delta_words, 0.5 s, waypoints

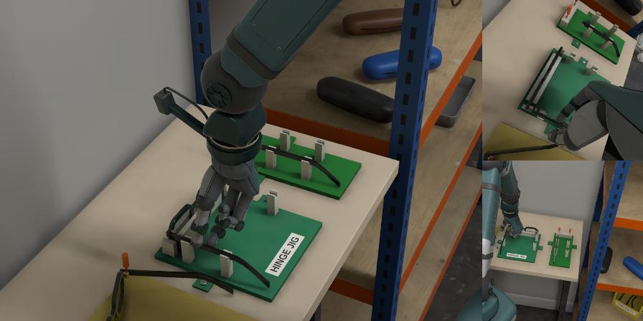R -66 714 751, -44 79 -43, 51 61 61, 7, tips 15 31 124, 15 62 126, 7 44 74. Camera 775, -2 62 79, 100 3 0

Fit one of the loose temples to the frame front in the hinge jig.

R right 8 down 14 away 12 cw 1 close 1t500500500i500501500m500500500
